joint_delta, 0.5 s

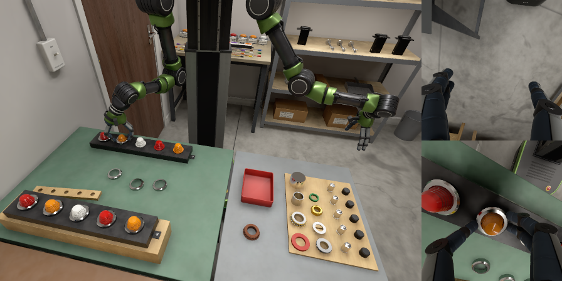R joints 28 -20 125 -26 -75 -138, 323 -401 53, 0 1 -100, -34 94 1, 47, tips 0 -32 144, 12 32 146, -12 32 146. L joints 61 33 62 -37 -112 -70, 294 725 58, 0 0 -100, -100 0 0, 126, tips 0 75 145, 12 -74 147, -12 -74 147. Torso joints 667. Camera 1165 -7 761, -76 2 -65, 1 100 3

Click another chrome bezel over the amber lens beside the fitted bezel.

R504498462497537515485t500522494i500481495m500482496 L497497507498496500500
